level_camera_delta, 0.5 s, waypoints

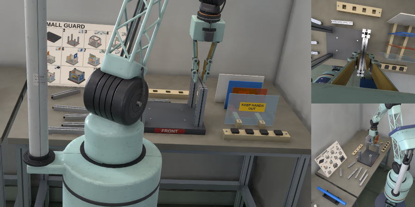R 243 683 1682, 0 100 0, 100 0 8, 19. Base. Camera 888, 4 44 90, 100 -9 0

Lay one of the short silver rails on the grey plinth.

R500583500500500500481 B500500500
